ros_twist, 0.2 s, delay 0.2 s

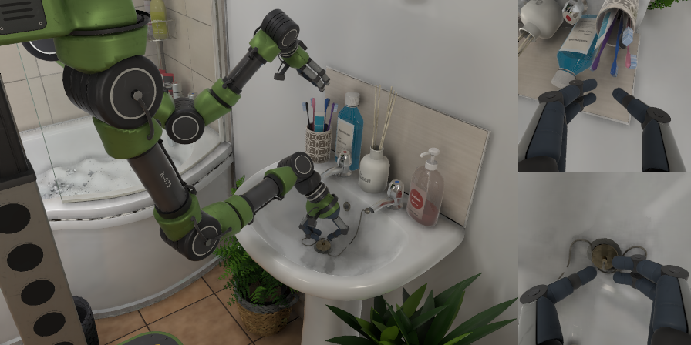R 588 -182 753, 9 -2 -100, -55 83 -6, 19, tips 0 -19 129, 12 18 130, -12 18 130. L 734 42 1109, 62 -24 -75, 15 97 -18, 22, tips 0 20 146, 12 -19 146, -12 -19 147. Camera -104 -941 1582, 46 72 -52, 84 -55 -2

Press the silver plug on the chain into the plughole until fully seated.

right_twist: {linear: {x: -0.002, y: -0.009, z: -0.002}, angular: {x: -0.09, y: -0.02, z: 0.00}}
right_gripper: {position: 0.012}
right_thumb: {thumb_x: 0.000, thumb_y: 0.000, thumb_z: 0.000}
right_index: {index_x: 0.000, index_y: 0.000, index_z: 0.000}
right_middle: {middle_x: 0.000, middle_y: 0.006, middle_z: -0.001}
left_twist: {linear: {x: 0.000, y: 0.000, z: 0.000}, angular: {x: 0.00, y: 0.00, z: 0.00}}
left_gripper: {position: 0.023}
left_thumb: {thumb_x: 0.000, thumb_y: 0.000, thumb_z: 0.000}
left_index: {index_x: 0.000, index_y: 0.000, index_z: 0.000}
left_middle: {middle_x: 0.000, middle_y: 0.000, middle_z: 0.000}
